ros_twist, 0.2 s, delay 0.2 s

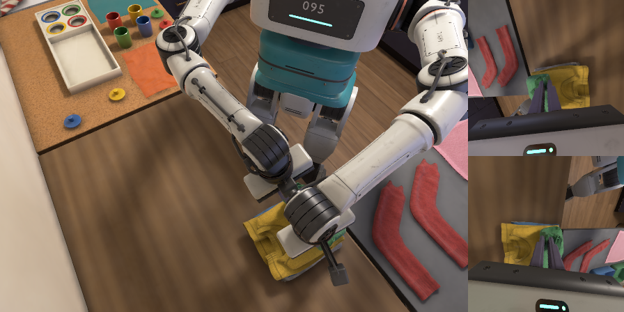R 475 89 134, -20 24 -95, -73 61 31, 10. L 551 178 140, -24 20 -95, 72 -62 -31, 8. Base. Camera 798 88 808, -47 -21 -86, -39 92 -1

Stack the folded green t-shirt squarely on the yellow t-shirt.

right_twist: {linear: {x: 0.024, y: -0.016, z: -0.048}, angular: {x: 0.00, y: 0.00, z: 0.00}}
right_gripper: {position: 0.006}
left_twist: {linear: {x: 0.025, y: -0.015, z: -0.057}, angular: {x: 0.00, y: 0.00, z: 0.00}}
left_gripper: {position: 0.005}
cmd_vel: {linear: {x: 0.000, y: 0.000}, angular: {z: 0.00}}
